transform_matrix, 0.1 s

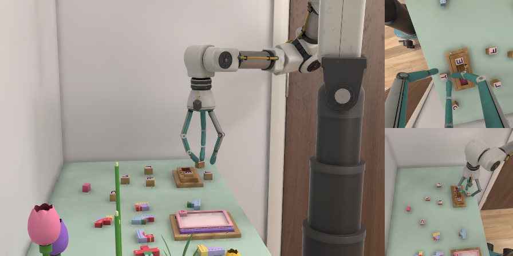R 368 -273 68, -1 -1 -100, 90 -44 0, 30, tips 0 -38 200, 12 7 200, -11 6 199. Base. Camera 71 1222 466, 21 -96 -20, -98 -21 0
matrix: 0.442 0.897 -0.006 0.368 0.897 -0.442 -0.006 -0.273 -0.008 -0.002 -1.000 0.068; gripper: 0.030; thumb: 0.000 -0.038 0.200; index: 0.012 0.007 0.200; middle: -0.011 0.006 0.199
base: 0.000 0.000 0.000

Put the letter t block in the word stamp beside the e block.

matrix: -0.074 0.997 0.004 0.364 0.997 0.074 0.002 -0.282 0.001 0.004 -1.000 0.058; thumb: 0.000 -0.039 0.200; middle: -0.011 0.007 0.199
